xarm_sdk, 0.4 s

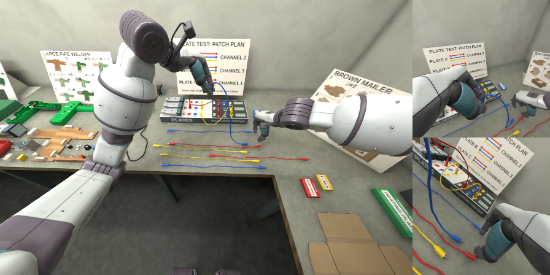R 667 -230 842, -1 -3 -100, 99 17 -1, 19, tips 21 30 153, 23 83 154, 9 54 93. L 675 8 1073, -8 -51 -86, -99 13 2, 0, tips 21 -44 153, 24 -70 155, 9 -55 79. Base. Camera 223 3 1352, 63 3 -78, 4 -100 0
right.set_servo_cartesian([666.8, -230.0, 842.5, -179.2, 1.4, 99.9])
right.set_gripper_position(133)
right.move_thumb(21.2, 29.7, 153.1)
right.move_index(22.7, 83.4, 154.5)
right.move_middle(8.9, 53.9, 93.0)
left.set_servo_cartesian([675.3, 7.9, 1072.7, 178.8, -31.0, -97.0])
left.set_gripper_position(0)
left.move_thumb(20.7, -44.2, 152.8)
left.move_index(24.4, -70.4, 154.8)
left.move_middle(8.9, -55.1, 78.9)
base.move(0.0, 0.0, 0.0)

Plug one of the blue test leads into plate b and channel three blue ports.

right.set_servo_cartesian([668.7, -234.1, 844.4, -178.4, 0.9, 101.9])
right.set_gripper_position(72)
right.move_thumb(21.5, 33.8, 153.1)
right.move_index(22.8, 82.6, 155.5)
right.move_middle(7.9, 54.1, 93.2)
left.set_servo_cartesian([678.3, -12.9, 1094.8, 178.8, -31.0, -97.0])
left.move_thumb(23.2, -59.8, 147.7)
left.move_index(26.5, -55.5, 149.8)
base.move(-0.1, 0.0, 0.0)
